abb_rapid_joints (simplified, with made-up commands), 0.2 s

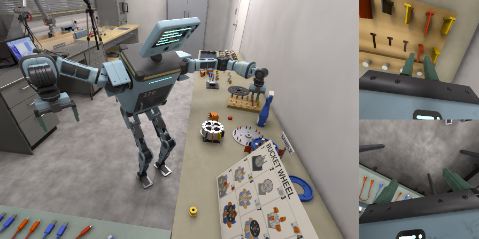R joints 75 125 -37 109 117 -93 -3, 274 -577 240, 0 0 -100, 0 100 0, 110. L joints 118 75 -87 69 89 -90 -63, 493 625 62, 0 0 -100, 84 54 0, 24. Torso joints 353. Base. Camera 1066 -606 708, -62 54 -57, 64 77 3
T_ROB_R: MoveAbsJ [74.8,124.8,-36.7,109.5,117.1,-93.1,-2.7], v10, fine, tool0;
T_ROB_R: g_MoveTo 110.0;
T_ROB_L: MoveAbsJ [118.3,74.8,-87.5,69.3,89.3,-89.6,-63.1], v10, fine, tool0;
T_ROB_L: g_MoveTo 23.8;
Set_torso [353.5];
Set_base [0.0,0.0,0.0];

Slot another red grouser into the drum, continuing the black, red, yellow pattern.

T_ROB_L: MoveAbsJ [116.6,74.8,-87.6,69.3,89.5,-87.7,-63.1], v80, fine, tool0;
